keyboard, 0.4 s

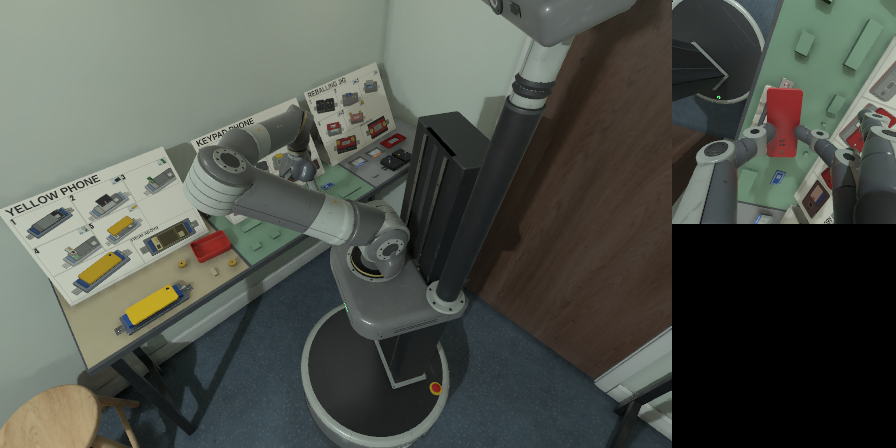R -117 770 874, -4 100 4, -89 -5 46, 24, tips 0 -23 176, 30 103 173, 0 24 178, -30 100 174. Base. Camera 859, 0 72 70, 100 0 0

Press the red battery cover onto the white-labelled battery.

> d16 f21 w16 k3 e16 l1 x15
